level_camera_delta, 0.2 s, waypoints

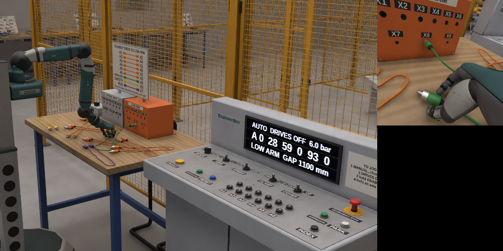R -468 959 3030, 7 87 48, 99 0 -16, 16, tips 15 25 124, 15 69 125, 6 43 74. Base. Camera 1824, 0 28 96, 100 -2 0

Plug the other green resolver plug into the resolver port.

R500501500500500500493t500505500i500495500m500500500
